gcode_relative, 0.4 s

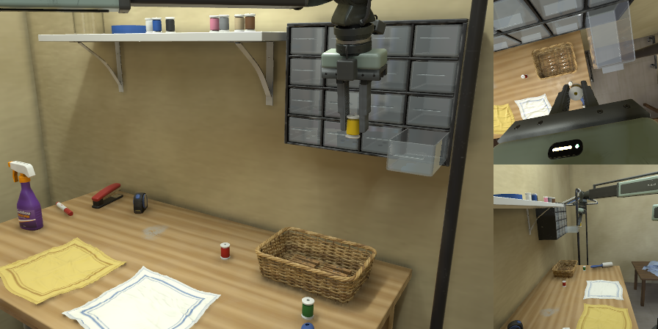R 157 -810 1201, 14 -14 -98, -70 -71 0, 27. Camera -641 -434 1363, 94 -19 -27, -20 -98 0

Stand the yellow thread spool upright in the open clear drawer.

G91 G1 X-20.6 Y-80.0 Z-0.5 A0.2 B0.0 C0.1 S20.8
